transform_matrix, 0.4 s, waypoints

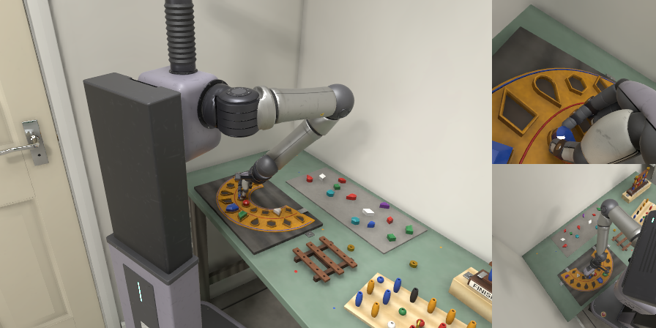R 282 5 794, -20 18 -96, 60 80 3, 6, tips 13 25 104, 13 51 105, 6 38 52, -8 36 46. Base. Camera -570 -684 1527, 69 54 -49, 62 -78 1
matrix: -0.777 0.598 -0.197 0.282 0.571 0.801 0.182 0.005 0.267 0.029 -0.963 0.794; gripper: 0.006; thumb: 0.013 0.025 0.104; index: 0.013 0.051 0.105; middle: 0.006 0.038 0.052; ring: -0.008 0.036 0.046
base: 0.000 0.000 0.000

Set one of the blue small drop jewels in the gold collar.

matrix: -0.776 0.599 -0.197 0.282 0.571 0.800 0.182 0.005 0.267 0.029 -0.963 0.792; gripper: 0.012; thumb: 0.012 0.021 0.104; index: 0.013 0.055 0.105
